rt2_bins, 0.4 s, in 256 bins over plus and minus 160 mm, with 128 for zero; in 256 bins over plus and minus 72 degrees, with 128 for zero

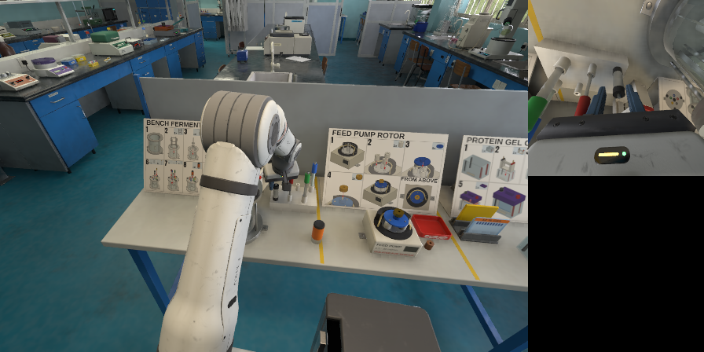R 10 -628 886, 13 -34 -93, 93 36 0, 36. Base. Head -80 37. Camera -62 64 1458, 14 -78 -60, -98 -17 0

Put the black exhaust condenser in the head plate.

0 132 129 128 128 129 127 229 128 128 128 128 128
